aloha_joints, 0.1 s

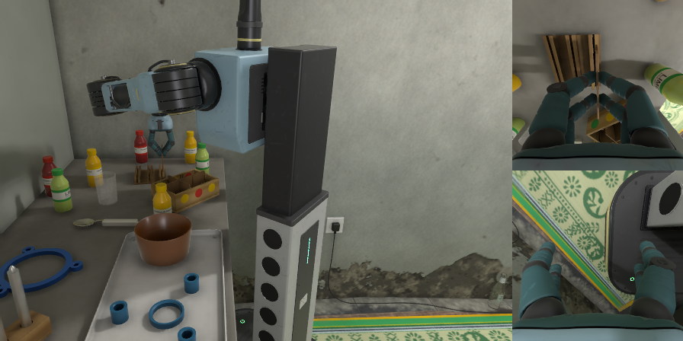R joints -19 12 -30 36 -162 27 105, -9 -258 431, -25 0 -97, 0 100 0, 112, tips 19 -66 131, 19 66 131, -19 66 131, -19 -66 131. L joints 78 3 -91 74 -101 85 -62, 464 -59 904, 0 0 -100, -69 -72 0, 0, tips 18 6 130, 19 -7 131, -19 -6 129, -19 7 130. Torso joints 722. Base. Camera -521 812 1359, 51 -77 -38, -83 -56 3
[1.364, 0.046, -1.580, 1.284, -1.767, 1.491, -1.091, 0.00, 0.018, 0.006, 0.130, 0.019, -0.007, 0.131, -0.019, -0.006, 0.129, -0.019, 0.007, 0.130, -0.331, 0.211, -0.528, 0.629, -2.830, 0.467, 1.839, 1.00, 0.019, -0.066, 0.131, 0.019, 0.066, 0.131, -0.019, 0.066, 0.131, -0.019, -0.066, 0.131, 0.722, 0.000, 0.000, 0.000]

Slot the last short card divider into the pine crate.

[1.398, 0.141, -1.548, 1.537, -1.745, 1.562, -0.820, 0.00, 0.018, -0.006, 0.124, 0.019, 0.011, 0.121, -0.019, 0.008, 0.122, -0.019, -0.007, 0.123, -0.331, 0.211, -0.527, 0.629, -2.831, 0.467, 1.839, 1.00, 0.019, -0.066, 0.131, 0.019, 0.066, 0.131, -0.019, 0.066, 0.131, -0.019, -0.066, 0.131, 0.722, 0.000, 0.000, 0.000]
